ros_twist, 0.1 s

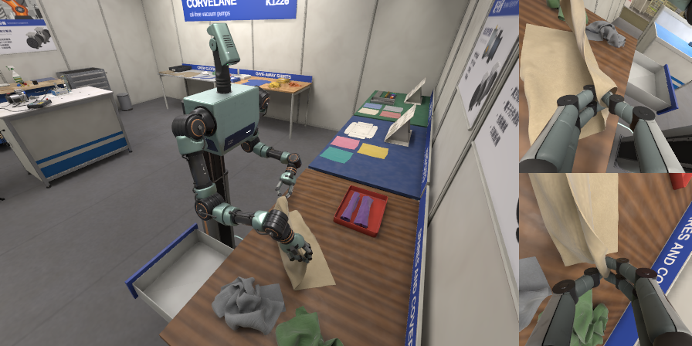R 574 -216 950, 39 32 -86, 66 56 50, 0, tips 0 -6 145, 12 4 146, -12 4 147. L 317 69 939, 12 -86 -50, -90 -31 31, 0, tips 0 2 145, 12 -4 148, -12 -2 146. Base. Camera 748 -782 1716, -46 70 -55, 84 55 -2

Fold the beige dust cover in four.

right_twist: {linear: {x: 0.059, y: 0.048, z: -0.064}, angular: {x: -0.15, y: 0.02, z: 0.01}}
right_gripper: {position: 0.000}
right_thumb: {thumb_x: 0.000, thumb_y: 0.000, thumb_z: 0.000}
right_index: {index_x: 0.000, index_y: 0.000, index_z: 0.000}
right_middle: {middle_x: 0.000, middle_y: 0.000, middle_z: 0.000}
left_twist: {linear: {x: 0.049, y: 0.037, z: -0.062}, angular: {x: 0.07, y: 0.21, z: 0.16}}
left_gripper: {position: 0.000}
left_thumb: {thumb_x: 0.000, thumb_y: 0.000, thumb_z: 0.000}
left_index: {index_x: 0.000, index_y: 0.000, index_z: 0.000}
left_middle: {middle_x: 0.000, middle_y: 0.000, middle_z: 0.000}
cmd_vel: {linear: {x: 0.000, y: 0.000}, angular: {z: 0.00}}
